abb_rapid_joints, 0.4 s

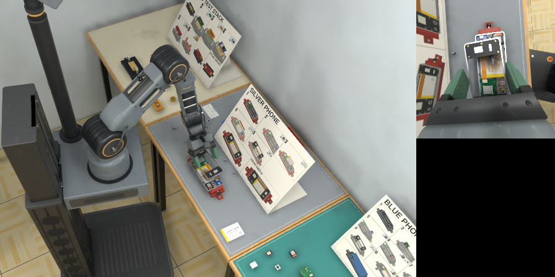R joints -24 49 120 -73 40 -17, 425 36 80, 21 -58 -79, -94 -34 1, 73. Torso joints 563. Base. Camera 105 -932 1560, 19 58 -80, 97 -24 6
MoveAbsJ [-23.9,49.1,120.3,-72.7,39.7,-17.3], vmax, fine, tool0;
g_MoveTo 72.7;
Set_torso [562.9];
Set_base [0.0,0.0,0.0];

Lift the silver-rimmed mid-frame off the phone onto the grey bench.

MoveAbsJ [-37.4,47.4,115.9,-67.5,41.6,-26.2], vmax, fine, tool0;
g_MoveTo 60.0;
